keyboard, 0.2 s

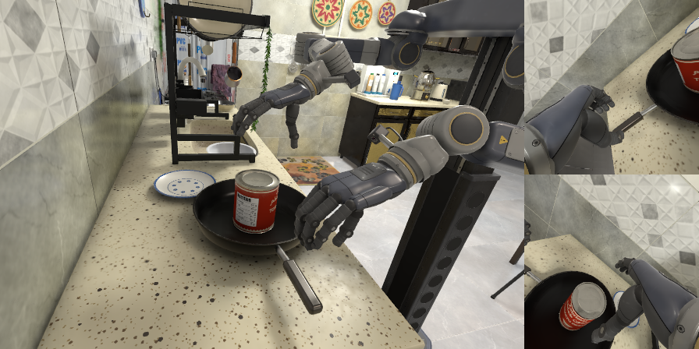R 30 183 564, -22 96 -16, -86 -27 -43, 96, tips 15 -24 116, 21 119 116, 4 119 118, -13 120 113, -28 116 93. L 117 256 340, -24 96 -11, 94 26 23, 51, tips 15 -14 124, 21 -80 126, 4 -80 125, -12 -81 122, -27 -83 110. Camera 389, 4 43 90, 100 -9 0

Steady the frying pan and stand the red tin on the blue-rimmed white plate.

R> a2 f25 s18 i1 q7 j2 L> a6 f26 s5 k1 e1 j1
